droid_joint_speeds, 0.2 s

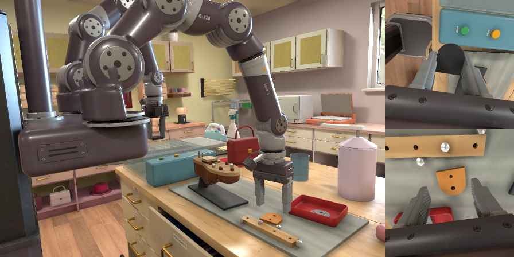R joints 8 42 45 73 -1 20 -19, 455 -245 861, 1 -1 -100, -21 98 -1, 68. L joints 9 16 23 125 -1 17 -103, 337 233 1012, -1 0 -100, 100 -8 -1, 42. Torso joints 809. Base. Camera -96 -712 1178, 53 83 -14, 84 -54 -5

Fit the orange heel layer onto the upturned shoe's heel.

[-0.03, -0.04, 0.04, 0.06, 0.02, -0.06, -0.01, 0.28, 0.00, 0.00, 0.00, 0.00, 0.00, 0.00, 0.00, 0.66, 0.000, 0.000, 0.000, 0.00]
